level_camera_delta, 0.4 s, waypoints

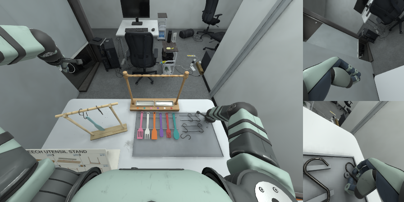R 475 804 368, 0 100 0, 81 0 58, 5, tips 14 26 90, 15 52 91, 5 36 62, -8 34 55. L -451 343 437, -31 95 2, 47 17 -87, 0, tips 12 -35 104, 20 -41 105, 5 -41 105, -9 -34 51. Base. Head 0 55. Camera 807, 0 82 57, 100 0 0

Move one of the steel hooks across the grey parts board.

R501501499499500500495t500504500i500494500m500500499r500500500 L501500501t500498499i500501500m500501499r500500500 B500500500
